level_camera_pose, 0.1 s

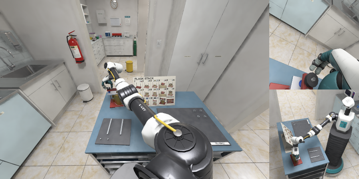R -240 497 654, 1 100 0, -98 1 17, 40, tips 15 19 124, 24 74 125, 6 74 125, -10 40 66, -21 39 60. Base. Head -51 38. Camera 1558, 0 62 79, 100 0 0
R440624414501600500402501517040t500500500i500500500m500500500r500500500l500500500 B500500500 E500500

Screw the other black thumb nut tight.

R440624414501600500402501518034t500504500i500495500m500496500
